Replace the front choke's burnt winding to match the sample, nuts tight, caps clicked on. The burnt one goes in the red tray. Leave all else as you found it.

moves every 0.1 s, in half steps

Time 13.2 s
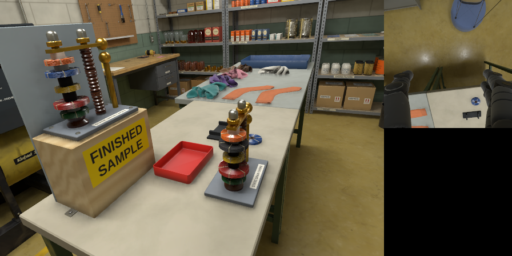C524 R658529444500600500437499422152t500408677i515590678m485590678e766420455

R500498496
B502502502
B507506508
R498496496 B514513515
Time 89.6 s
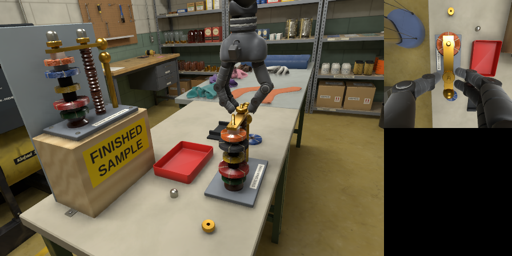C524 R532556398500600500416500555029t500473677i515525678m485525678e631437432

R502498496500542500500e495468482
R502496496500516500500
hold
hold
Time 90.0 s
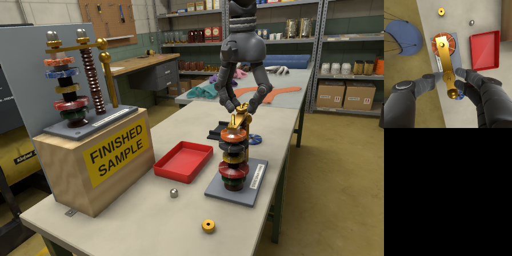C524 R532556398500600500424500565029t500473677i515525678m485525678e630432430

hold
hold
Rt500505500i500495500m500495500
R502496496502498500500
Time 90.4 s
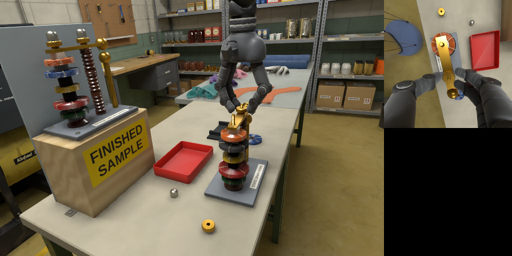C524 R532556398500600500424500565025t500476677i515523678m485523678e630432430

R502496498502496500500t500505500i500494500
R502498498500492500500t500500499i500494500m500495500
R502498498500486500500t500502500i500499500m500499500
R502498498500474500500t500507498i500496498m500496499
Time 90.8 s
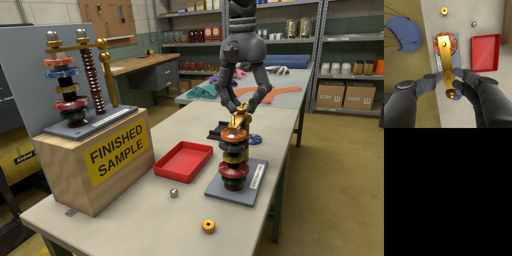C524 R532556398500600500419500558022t500476677i515520679m485520678e629431429

R504496498500452500500t500513495i500492496m500493497
R504496498500430500500t500516494i500489496m500490496
R502496498500416500500
R500496500500408500500i500489496e499486492
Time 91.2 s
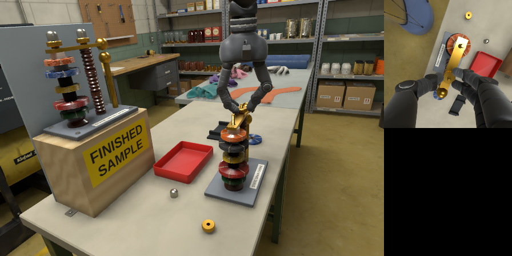C524 R532556398500600500400500508017t500479676i515518678m485519677e630430428

R500496500500404500500
R500494498500404500500m500491497
R500494498500404500500
R500496498500404500500e497484488
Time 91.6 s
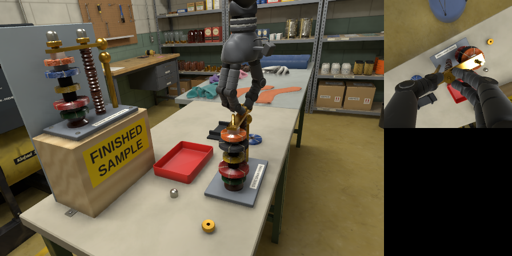C524 R532556399500600500420500439017t500479676i515518677m485519677e629426426

R500496498500404500500
R500494498500404500500
R500494498500404500500
R500496496500404500500
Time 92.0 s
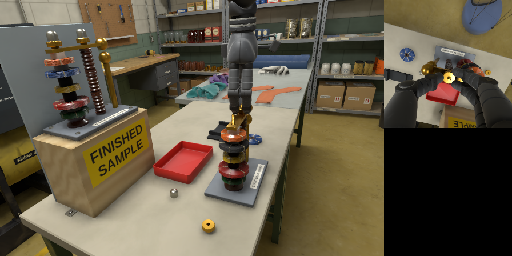C524 R532556399500600500481500402017t500479676i515518677m485518677e628422423

R500494496500404500500e493482486
R500494496500406500500
R500496496500404500500
R500494496500402500500
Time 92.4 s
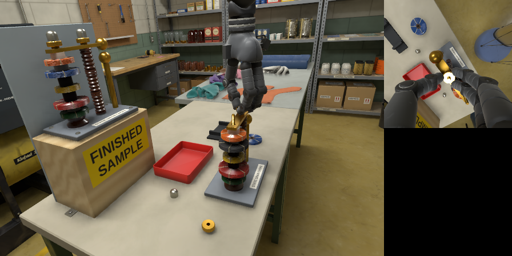C524 R531556399500600500551500414017t500479676i515518677m485518677e627417420

R500494496500402500500e491482485
R500496494500404500500
R502494494500406500500
R502494496500404500500
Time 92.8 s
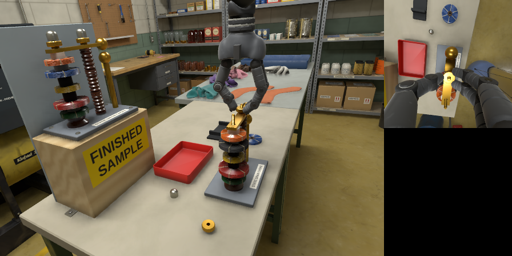C524 R531556399500600500595500469017t500479676i515518677m485519677e625413416

R502496496500404500500
R502494496500404500500e491482485
R502494496500406498500
R504496496500404498500
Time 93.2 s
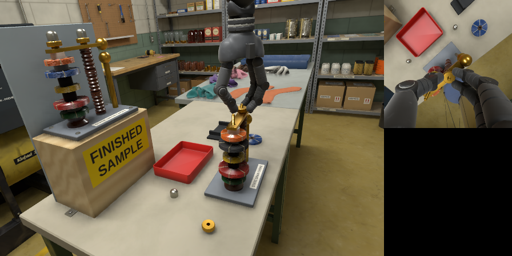C524 R531556398500600500592499540016t500480676i515518678m485519677e623408412

R504494496500404500500
R504494496500404500500
R504496498500404500500e493486484
R504494498500404500500
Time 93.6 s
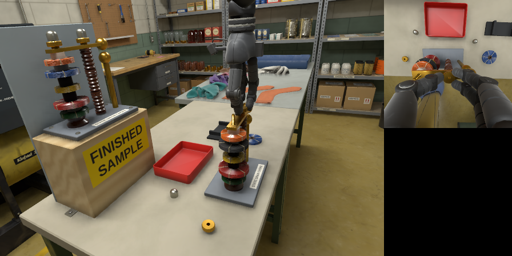C524 R531556398500600500541500591016t500479676i515518677m485519677e622404408

R504494498500406500500
R504496498500406500500e489486485
R504494498500408500500e494494494
R502494500500420500500e514532533
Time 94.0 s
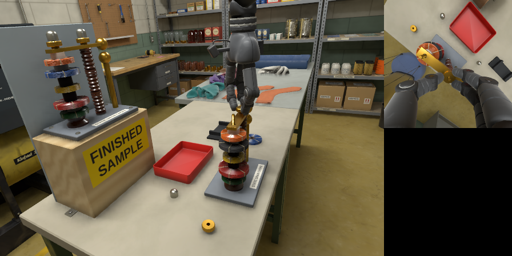C524 R532555398500600500473500596017t500480676i515518678m485519678e621401405

R502496500500438500500e524556557
R502496500500466500500
Re499516516
hold
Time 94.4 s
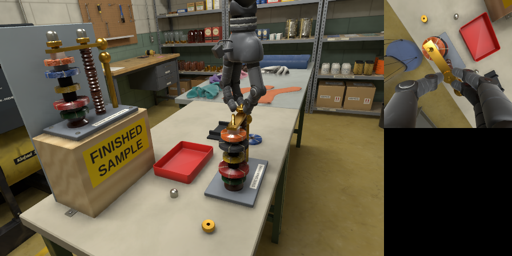C524 R532556398500600500453500588016t500479676i515518677m485518677e624408412

hold
Rt500509497i500494498m500494498
R502496498500504500500t500502500i500499500m500499500
R502496498500510500500t500499500i500501500m500501500
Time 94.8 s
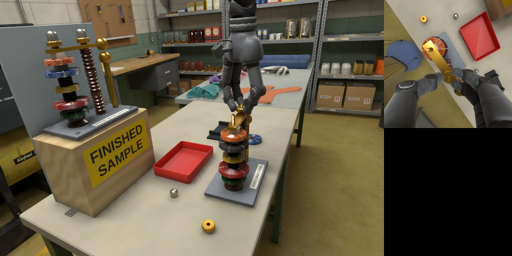C524 R532555398500600500455500589018t500478677i515519678m485519678e624408412

R502496498500518500500t500498500i500502500m500502500
R502498498502540500500t500497500i500504500m500503500
R500498496502562500500t500497500m500504500
R500498496500578502500i500503500
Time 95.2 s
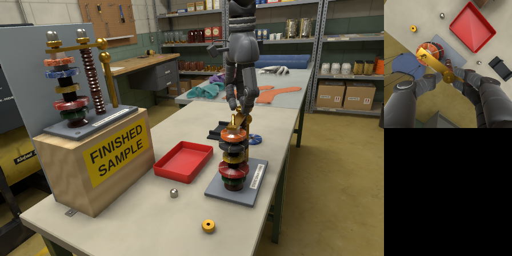C524 R531555398500600500489500599025t500475677i515522678m485523678e624410413

R502498498500590502500t500499499
R502496498500596500500i500502500
R500496496500596500500t500499500m500501500
R500498496500598500500m500501500
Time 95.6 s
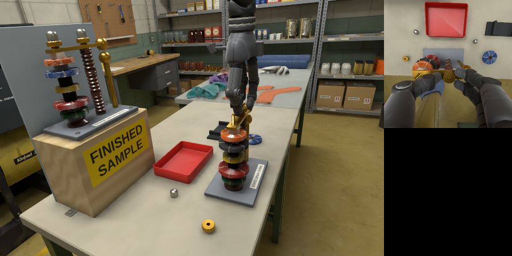C524 R531556398500600500557500582028t500474676i515524678m485524678e626414418

R502498498500598500500i500501500m500501500e503520516
R502496498502596500500
R502496498502596500500
R502496498500598502500
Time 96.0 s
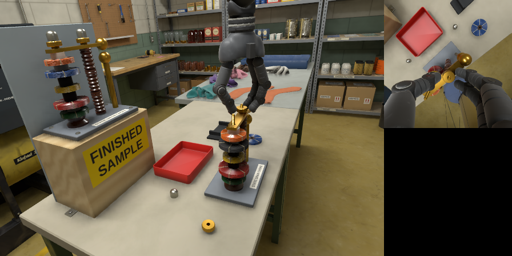C524 R531555398500600500595500531029t500473676i515525678m485525678e627418420

R502498500500600502500
R502498500500598500500
R502498498500598500500
R502498498502596500500
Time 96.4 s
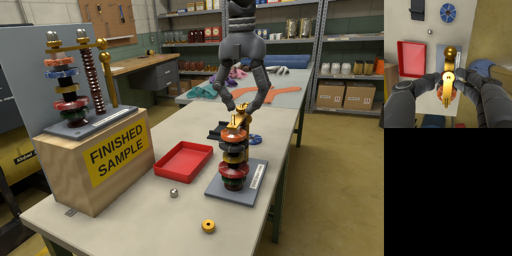C524 R531556398499600500586500450029t500473676i515525678m485525678e629423424

R502496498502594500500e499516510
R504496498500594500500
R504496498500594500500
R504498498500594500500
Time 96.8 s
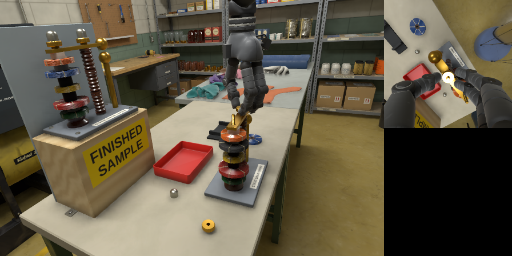C524 R531555399500600500540500409029t500473676i515525678m485525678e629427427

R502498498500594500500
R502498498500594500500
R504496498500594500500e503518510
R504496496502594500500
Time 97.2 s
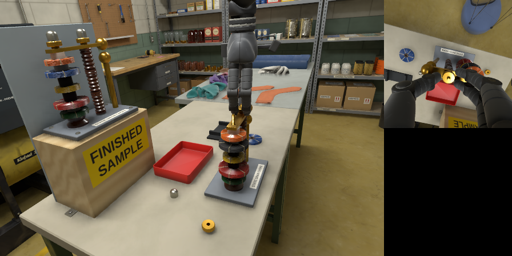C524 R532555399500600500463500407029t500473676i515525678m485525678e630431429

R504496496502594500500
R502498496500592500500
R502498496500592502500
R504498496500594502500
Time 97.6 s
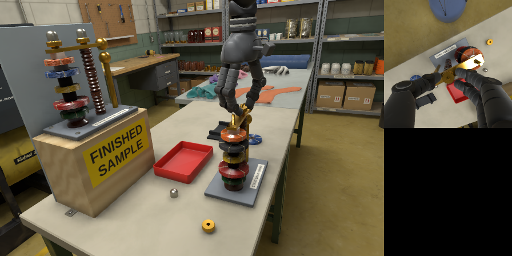C524 R532556398500600500411500454029t500473676i515525678m485525678e630435431

R504496496500594500500
R502496496500592500500
R500496496500594500500
R502498496500594500500e501514508
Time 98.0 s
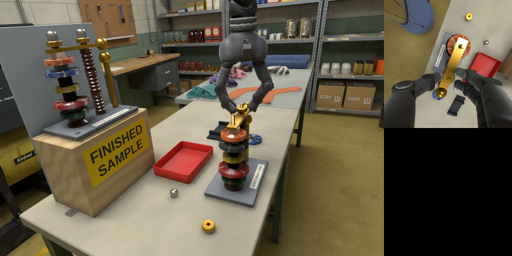C524 R532555398500600500403500523029t500473676i515525678m485525678e631439433

R502498496502586500500e497484492
R502496496502576500500e497470484
R502496496500550500500
R502496496500520502500
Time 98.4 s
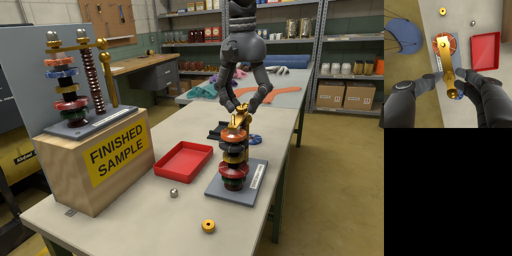C524 R532555398500600500423500564029t500473676i515525678m485525678e630434431

R502498500500504502500
hold
Ri500499500
Rt500505500i500495500m500495500
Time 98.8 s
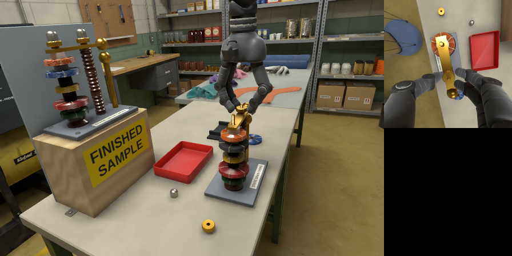C524 R532556398500600500424500565029t500473676i515525678m485525678e630435431

R502496496500498500500
R504496496500496500500t500505500i500495500
R504496498500496500500t500499500i500495500m500499500
R502496498500490500500t500501500i500499500
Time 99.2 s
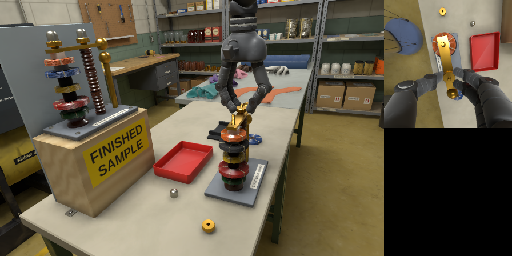C524 R532555398500600500422500562023t500476677i515520679m485522678e630435431

R502498498500480500500t500507498i500496498m500494498
R502498498500462500500t500513496i500493497m500491497e500492496
R502496498500438500500t500509497i500494498m500494498
R502496498500420500500t500510496i500494498m500494498
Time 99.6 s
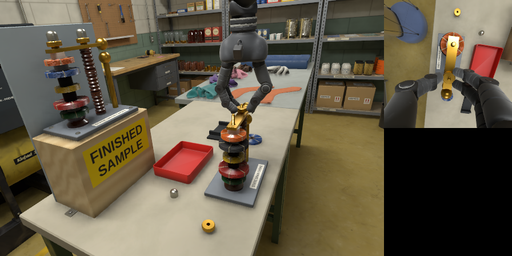C524 R532556398500600500405500531020t500478677i515520678m485521678e630433430

R502496500500410500500t500511496i500492498m500493498
R502496500500406500500t500513495i500491497m500491497
R500496500500404500500t500514495i500490497m500490497
R500496500500404500500
